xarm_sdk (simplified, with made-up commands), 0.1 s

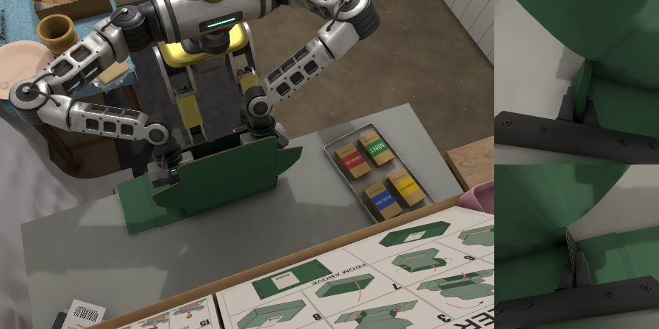R 460 -244 828, 57 -3 -82, -4 -100 0, 2. L 461 -5 827, 47 -1 -88, -2 -100 0, 10. Base. Camera 859 -236 1821, -39 17 -90, 37 93 1
right.set_servo_cartesian([459.9, -244.3, 828.3, 180.0, -34.7, -2.4])
right.set_gripper_position(17)
left.set_servo_cartesian([460.9, -5.1, 827.2, 179.7, -28.1, -1.2])
left.set_gripper_position(77)
base.move(0.0, 0.0, 0.0)

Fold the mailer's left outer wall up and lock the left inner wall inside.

right.set_servo_cartesian([461.3, -245.1, 813.8, 179.8, -36.9, -2.2])
right.set_gripper_position(1)
left.set_servo_cartesian([464.6, -5.8, 802.1, 180.1, -29.9, -1.3])
left.set_gripper_position(68)
base.move(0.0, -0.1, 0.0)
